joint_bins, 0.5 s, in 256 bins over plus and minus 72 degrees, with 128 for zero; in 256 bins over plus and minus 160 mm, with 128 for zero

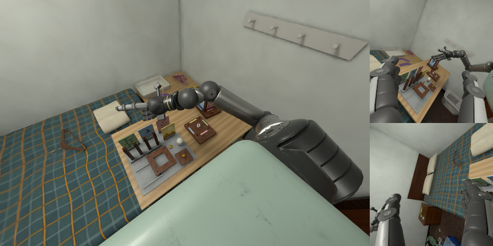R joints 19 50 -18 134 -46 -15 -140, 515 -69 485, 55 77 -32, 26 -52 -81, 126, tips 0 -75 145, 23 74 147, 0 74 147, -23 74 147. L joints -9 134 -64 130 77 42 -158, 374 317 579, 51 -85 -9, -78 -51 38, 126, tips 0 76 145, 23 -74 147, 0 -74 147, -23 -74 147. Torso joints 929. Base. Head -35 53. Camera 114 -41 867, 49 -34 -80, -57 -82 0

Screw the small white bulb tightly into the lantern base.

157 130 85 115 124 128 167 255 128 128 128 128 128 128 128 128 128 128 128 128 128 128 128 128 128 128 128 255 128 128 128 128 128 128 128 128 128 128 128 128 128 128 128 128 128 128
